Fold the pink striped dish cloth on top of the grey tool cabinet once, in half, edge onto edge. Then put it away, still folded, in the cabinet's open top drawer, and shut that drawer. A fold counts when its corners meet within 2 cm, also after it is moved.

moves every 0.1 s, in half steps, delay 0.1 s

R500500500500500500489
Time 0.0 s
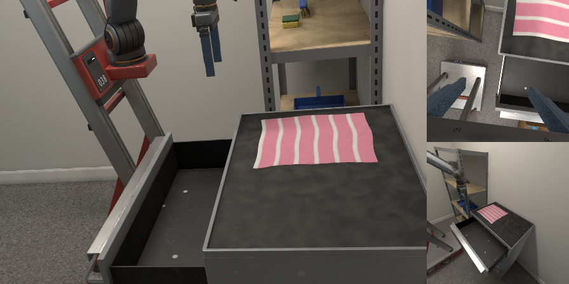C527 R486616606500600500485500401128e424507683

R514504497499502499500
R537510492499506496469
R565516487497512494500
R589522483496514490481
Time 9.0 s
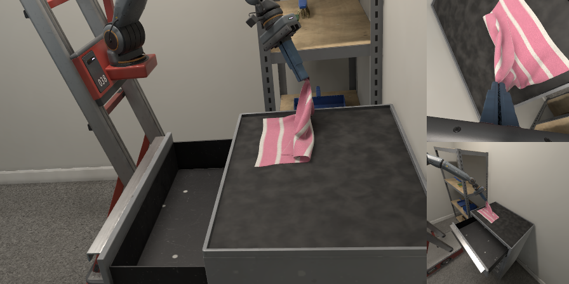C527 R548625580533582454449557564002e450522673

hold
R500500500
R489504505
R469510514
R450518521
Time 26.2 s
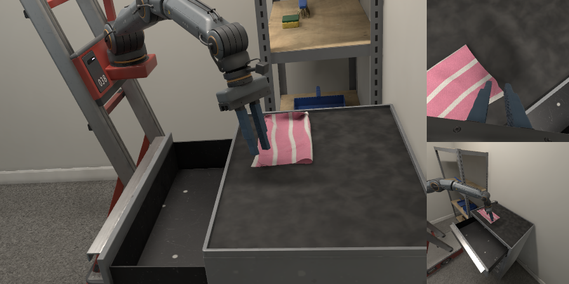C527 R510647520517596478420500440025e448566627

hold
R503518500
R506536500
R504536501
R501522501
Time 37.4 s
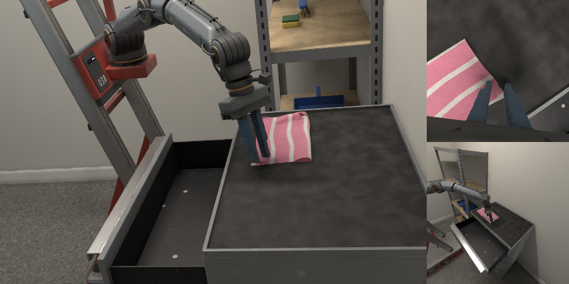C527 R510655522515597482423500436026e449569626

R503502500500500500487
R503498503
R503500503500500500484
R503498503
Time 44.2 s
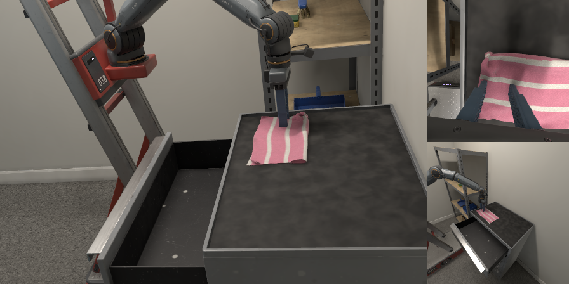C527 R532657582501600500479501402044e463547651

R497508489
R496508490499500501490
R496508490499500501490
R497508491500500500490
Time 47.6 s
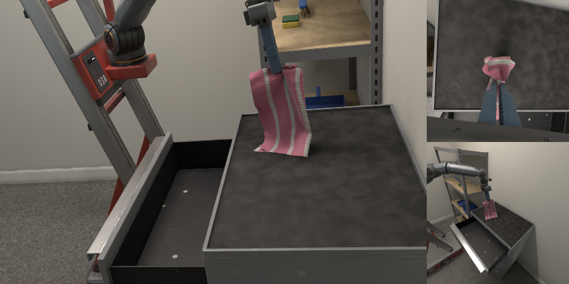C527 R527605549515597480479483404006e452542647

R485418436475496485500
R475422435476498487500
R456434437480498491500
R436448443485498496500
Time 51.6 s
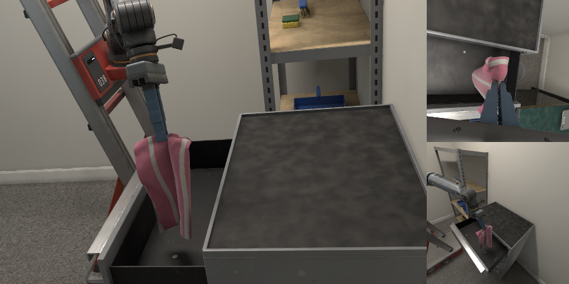C527 R455621497510592462483464408003e423550626

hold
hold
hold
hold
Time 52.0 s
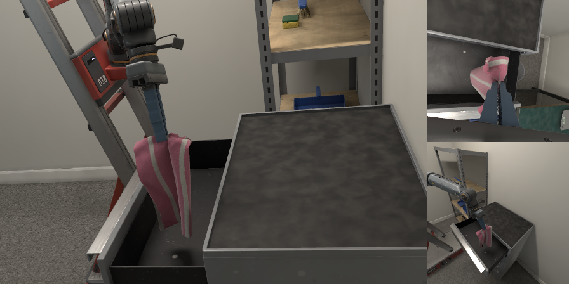C527 R455621497510592462483464408003e423550626

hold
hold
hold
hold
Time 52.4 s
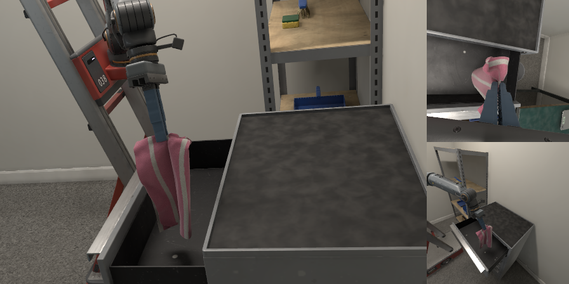C527 R455621497510592462483464408003e423550626

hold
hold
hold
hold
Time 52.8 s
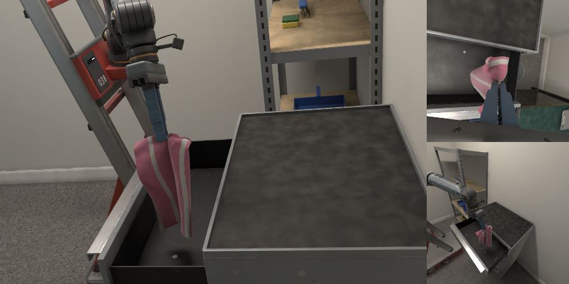C527 R455621497510592462483464408003e423550626

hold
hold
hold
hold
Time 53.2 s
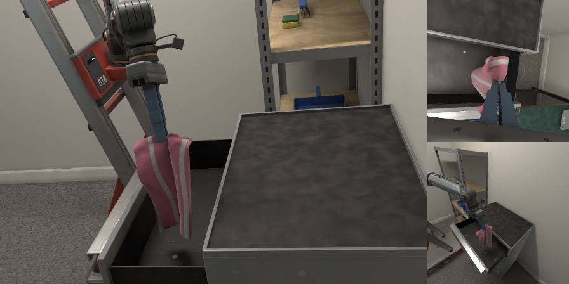C527 R455621497510592462483464408003e423550626

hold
R501520510504500501500
R503544520508500503500
R505564528511500503500
R505574537514500503500
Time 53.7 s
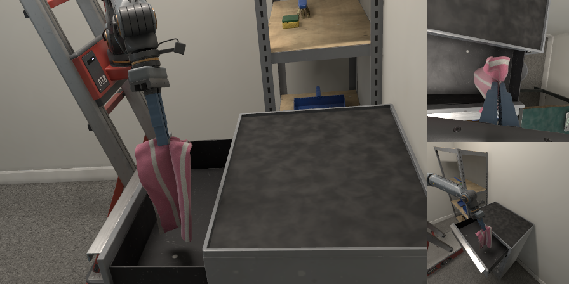C527 R456626499509593465483467407003e423551625

R505578545517500503500
R508576551518500505500
R508570557518500505500
R509568561518500505500
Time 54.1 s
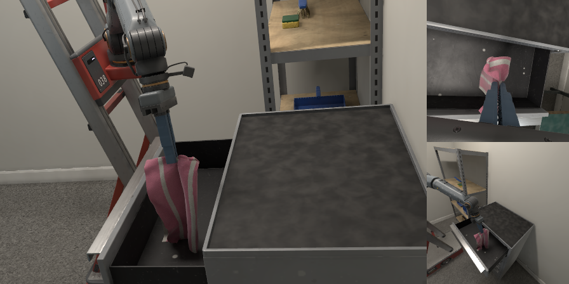C527 R457643508506597476484478404003e425553625

R508564565518500505500
R510560565520500506500
R509560567518500505500
R509562567515500504500
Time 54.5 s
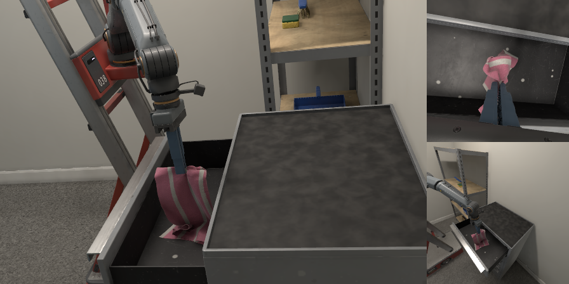C527 R459657522503599490484491402003e428554625

R509556569511498503500
R512556572508498503500
R510552574506500500500
R510550574
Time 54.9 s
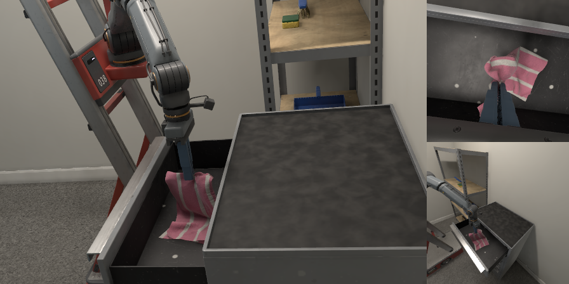C527 R462670537500600499485499401003e430552627

R509544575
R510542577501500501500
R512536578
R513530574
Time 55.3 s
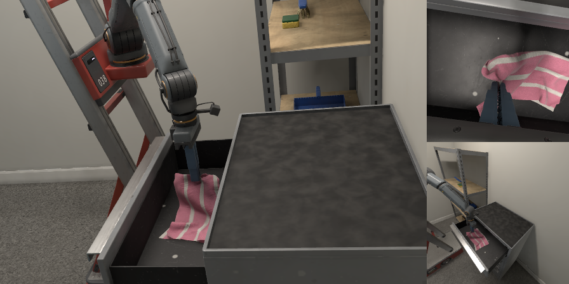C527 R464681554500600500485500401003e433546632

R508522562
R506516550
R502508528
hold
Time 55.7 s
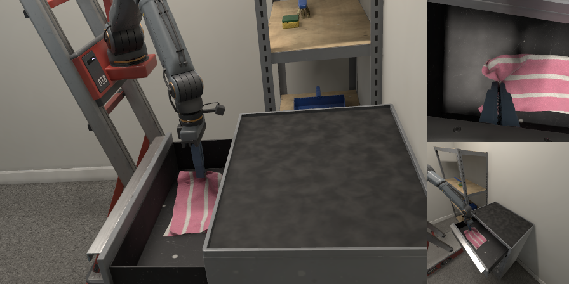C527 R466686567500600500485500401003e435541637

hold
R500500500
hold
hold
R501510496
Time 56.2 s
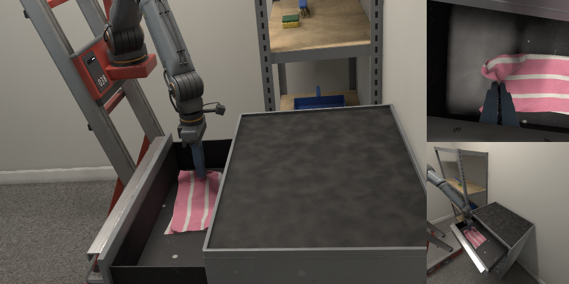C527 R466687568500600500485500401003e435541637

R499522490
R499530487
R499530487
R499528487
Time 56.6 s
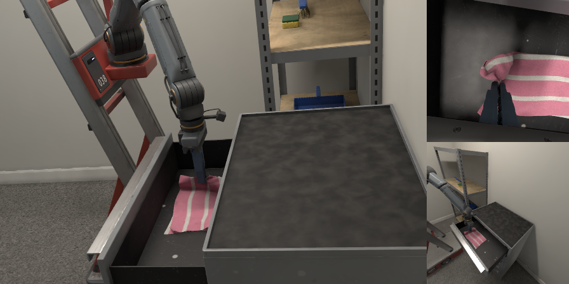C527 R466691566500600500485500401003e436544634

R496524487
R497522489
R499520490
R499514493
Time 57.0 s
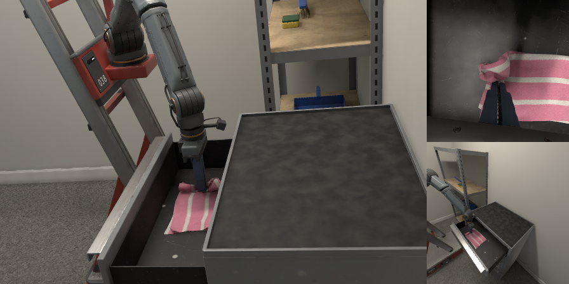C527 R466696564500600500485500401003e436549631

hold
hold
R500510506500500500511
R500506511500500500526
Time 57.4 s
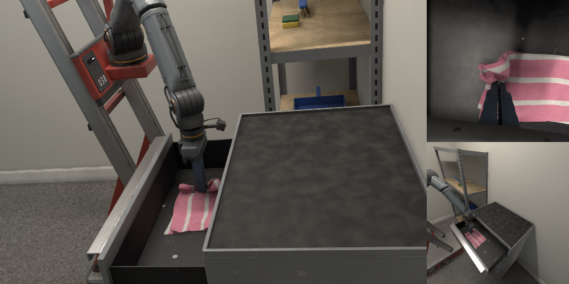C527 R466696563500600500485500401003e436550631

R503506514
R503506514500500500540
R501506516501500501540
R501504513501500501522
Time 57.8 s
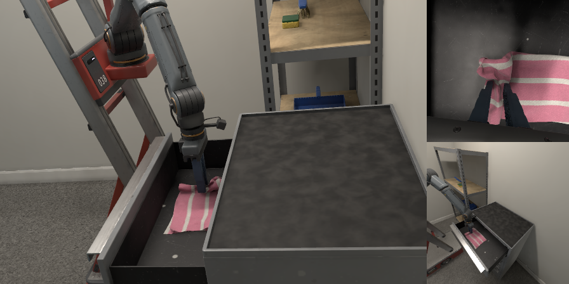C527 R466697566501600500484500401033e436548632

R501498507
R500492503
R501478501
R500460500
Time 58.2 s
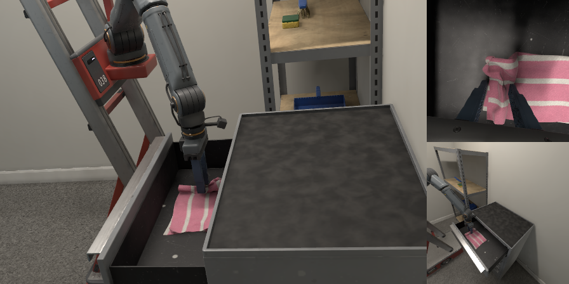C527 R466696567500600500485500401044e437548632

R499434499
R497416497
R490408493
R482410484
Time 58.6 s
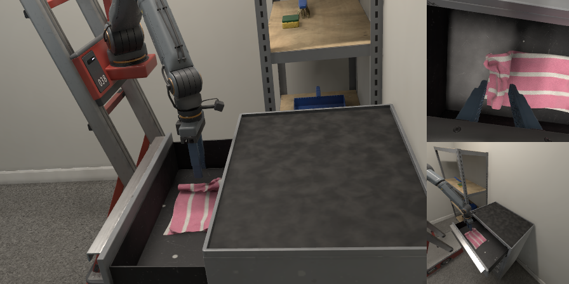C527 R466680567500600500485500401044e434540637

R473414476
R467420468
R457426461
R454436458
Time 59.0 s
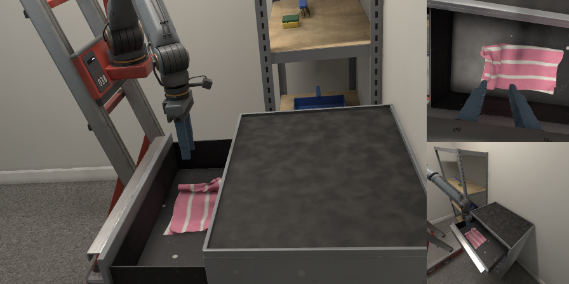C527 R459662561500600500484500401044e428532642

R464454466
R475468477
R486484488
R496496496
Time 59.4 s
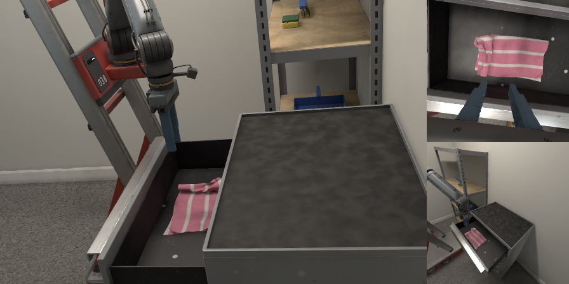C527 R452652554500600501484501401044e423531642

hold
hold
R507518507
R514542514
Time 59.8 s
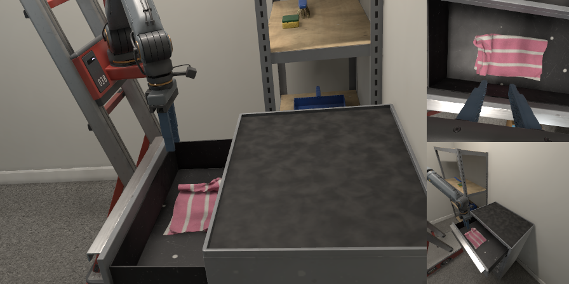C527 R452653554500600500484500401044e423531642

R521566522
R524580527
R526590530
R526590527
